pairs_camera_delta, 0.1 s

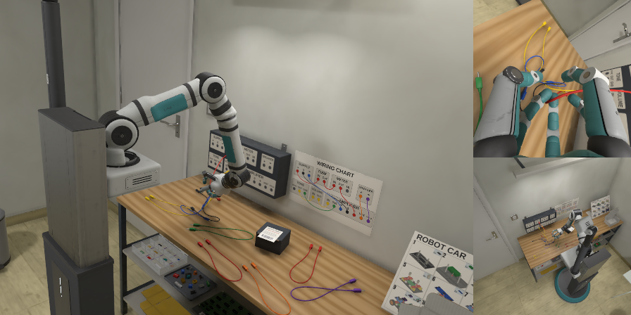R -127 149 1785, -56 28 78, 79 -10 60, 40, tips 0 -38 147, 37 -12 147, 22 31 147, -2 7 145, -6 -5 145. Base. Camera 1688, 9 -94 -34

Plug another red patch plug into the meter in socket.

position x=+25 y=-8 z=-11 rotation rx=-0.1 ry=+0.9 rz=+0.4 grip=-2 thumb thumb_x=+0 thumb_y=+0 thumb_z=+0 index index_x=+0 index_y=+0 index_z=+0 middle middle_x=+0 middle_y=-1 middle_z=+0 ring ring_x=+0 ring_y=-4 ring_z=-1 little little_x=+1 little_y=+3 little_z=-1 | base forward=+0 left=+0 turn_left=+0.0
